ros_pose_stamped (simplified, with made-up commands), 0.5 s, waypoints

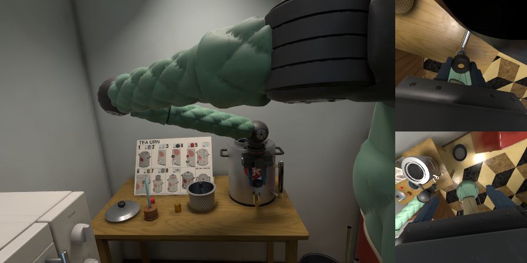R 687 1 705, 0 0 -100, 0 -100 0, 110. L 562 327 161, 0 0 -100, 30 -96 0, 40. Base. Camera -262 317 595, 93 27 -25, 26 -96 -8
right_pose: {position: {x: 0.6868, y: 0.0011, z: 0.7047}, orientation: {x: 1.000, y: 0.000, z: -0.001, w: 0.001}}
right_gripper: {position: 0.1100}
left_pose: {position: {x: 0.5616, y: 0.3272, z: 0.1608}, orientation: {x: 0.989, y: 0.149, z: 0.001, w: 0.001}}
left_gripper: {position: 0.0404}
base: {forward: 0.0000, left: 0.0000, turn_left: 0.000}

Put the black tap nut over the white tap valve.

right_pose: {position: {x: 0.6869, y: 0.0013, z: 0.7047}, orientation: {x: 1.000, y: 0.000, z: -0.001, w: 0.001}}
left_pose: {position: {x: 0.5630, y: 0.3282, z: 0.1497}, orientation: {x: 0.989, y: 0.149, z: 0.001, w: 0.001}}
left_gripper: {position: 0.0006}
